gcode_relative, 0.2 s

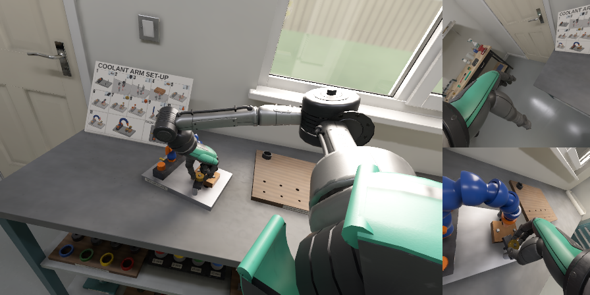R 421 -439 80, -1 0 -100, -39 -92 0, 15, tips 20 31 124, 22 63 125, 3 59 124, -10 40 59, -21 40 54. L 556 -38 488, 0 0 -100, -100 0 0, 96, tips 15 12 123, 21 -106 124, 4 -106 125, -13 -107 122, -28 -104 102. Base. Head -53 26. Camera 137 -74 484, 44 -72 -53, -79 -60 15

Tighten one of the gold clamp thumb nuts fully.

T1 G91 G1 X0.0 Y-0.6 Z-0.1 A0.0 B0.0 C0.5 S1.8
T1 M100 (thumb) -0.1 2.0 -2.2
T1 M100 (index) -0.3 -1.9 -1.1
T1 M100 (middle) 0.0 -1.8 -1.3
T1 M100 (little) -0.2 0.2 -1.3
